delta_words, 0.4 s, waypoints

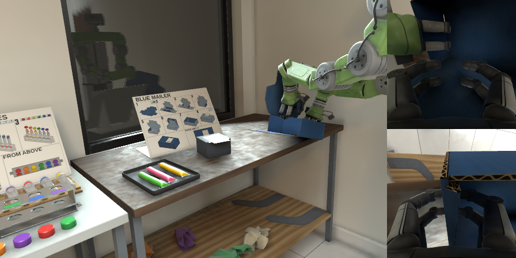R 539 413 1397, -38 92 -5, -67 -31 -68, 5, tips 20 -11 129, 18 10 126, -18 9 127, -18 -12 129. L 466 309 1385, 20 92 35, -76 37 -53, 36, tips 18 26 131, 18 -26 131, -18 -26 130, -18 26 130. Base. Camera 426, -2 24 97, 100 7 0

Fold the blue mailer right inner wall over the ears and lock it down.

R right 2 down 7 near 2 tipaway 0 close 5t499513492i499479487m499477477r499523485 L right 52 down 7 away 50 tipaway 2 ccw 1 tipright 7t500501498i500499500m500500500r500500501 B500500499
